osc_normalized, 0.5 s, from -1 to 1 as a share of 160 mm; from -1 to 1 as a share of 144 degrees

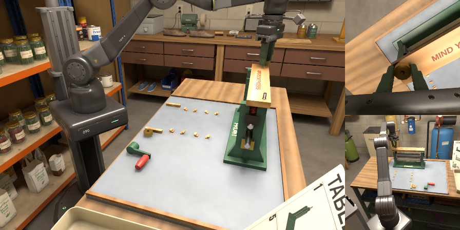R 591 471 239, 0 0 -100, 9 -100 0, 32. Base. Camera 1025 -315 468, -68 56 -47, 64 77 -1

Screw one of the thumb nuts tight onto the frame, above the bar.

[-0.002, -0.004, -0.001, -0.001, 0.000, -0.440, 0.57, 0.000, 0.000, 0.000]
